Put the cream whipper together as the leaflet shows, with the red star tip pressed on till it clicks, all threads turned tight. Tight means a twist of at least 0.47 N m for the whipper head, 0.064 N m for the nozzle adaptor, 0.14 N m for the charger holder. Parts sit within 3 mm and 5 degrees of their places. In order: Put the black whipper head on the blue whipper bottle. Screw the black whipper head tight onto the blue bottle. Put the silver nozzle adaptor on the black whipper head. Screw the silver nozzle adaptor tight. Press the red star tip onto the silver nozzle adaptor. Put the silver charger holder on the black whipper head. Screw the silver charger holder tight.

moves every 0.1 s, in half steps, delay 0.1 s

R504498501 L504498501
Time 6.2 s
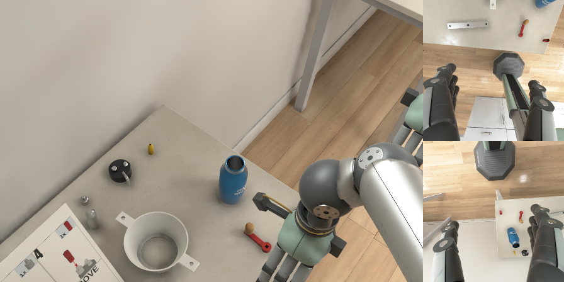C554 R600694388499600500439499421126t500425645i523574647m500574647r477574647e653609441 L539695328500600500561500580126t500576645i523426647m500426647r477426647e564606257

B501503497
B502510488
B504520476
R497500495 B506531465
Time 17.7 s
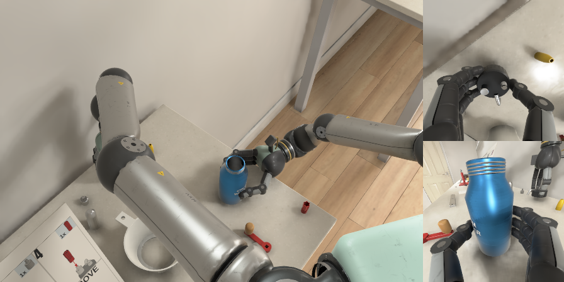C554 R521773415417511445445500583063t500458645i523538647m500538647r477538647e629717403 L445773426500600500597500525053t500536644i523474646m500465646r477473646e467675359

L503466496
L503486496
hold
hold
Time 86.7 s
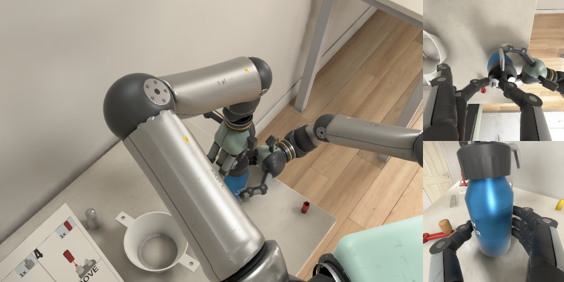C554 R521773415417511445445500583063t500458644i523538646m500538646r477538646e629717403 L517741408500600500582500557013t500517644i523416643m500487646r477421645e476633356

L502498498500596500500
L502498498500582500500
L502498498502566500500e504500503
L503498496502550500500e493516503
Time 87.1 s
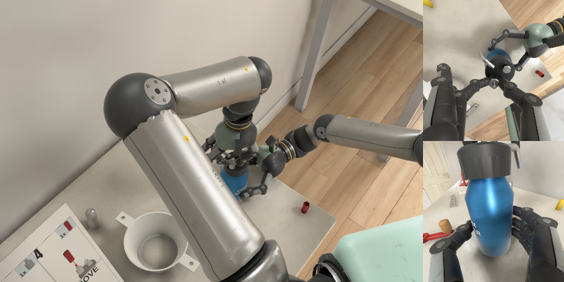C554 R521773415417511445445500583063t500458644i523538646m500538646r477538646e629717403 L517741409500600500600500499013t500517644i523416643m500486646r477421645e476633356

L503498496500532500500
L501498496500516500500
L503498496500506500500
hold
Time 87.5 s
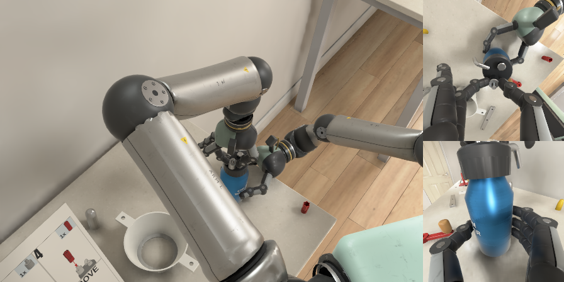C554 R521773415417511445445500584063t500458644i523538646m500538646r477538646e629717403 L517741409500600500596500473013t500517644i523416643m500486646r477421645e475634356

hold
hold
Lt500485494i500497499m500523489
Lt500501500i500499500m500501500
Lm500500501
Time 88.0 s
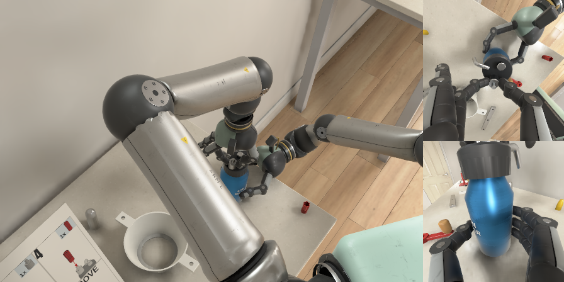C554 R521773415417511445445500584063t500458644i523538646m500538646r477538646e629717403 L517741409500600500596500472014t500517644i523415643m500486646r477421645e475634356

Lt500501500i500502501m500501500
Lt500501500m500501499
Lt500501500i500501501m500500499r500498499
Lt500505500i500496498m500496499r500496498
Lt500504500r500496498
Lt500502500m500497499
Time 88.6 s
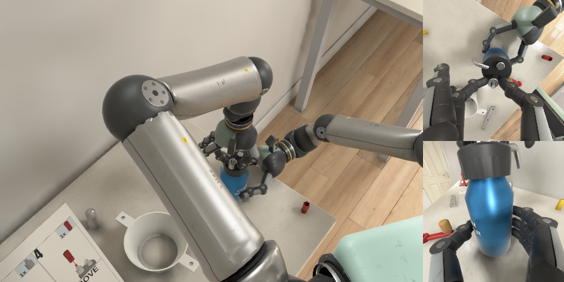C554 R521773415417511445445500583063t500458644i523538646m500538646r477538646e629717403 L517741408500600500596500472022t500521645i523414642m500481646r477419644e475634356

Lt500501500i500493495m500498500r500491495
Li500490493r500487492
Li500492494m500499501r500487491
L500494498t500501500i500490492r500489492
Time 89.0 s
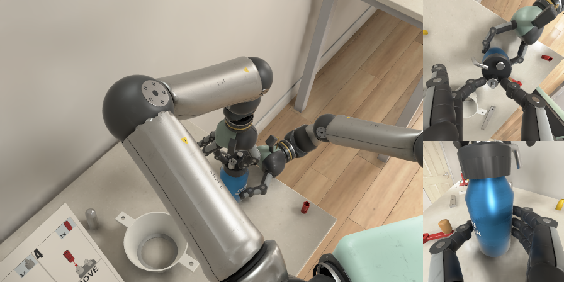C554 R521773415417511445445500583063t500458644i523538646m500538646r477538646e629717403 L517741408500600500596500472025t500522645i523408638m500479646r477409638e475634356

L501484496500498500500i500492493r500491493
L505476485500486500500t500504500i500493494m500497500
L511472469500470500500
L524480455500448500500r500499499
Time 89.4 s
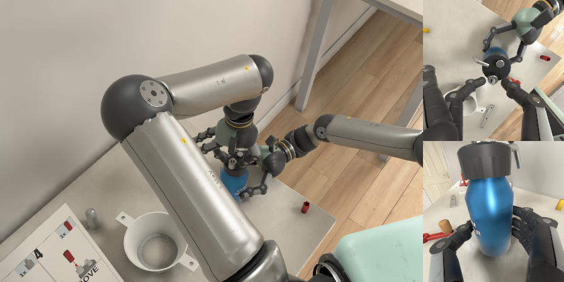C554 R521773415417511445445500583063t500458644i523538646m500538646r477538646e629717403 L517739407500600500597500477028t500523645i523400631m500478647r477399630e475633354

L539494446498426500500r500499499
L557512447498412500500
L574528456498404500500
L584542467500398500500
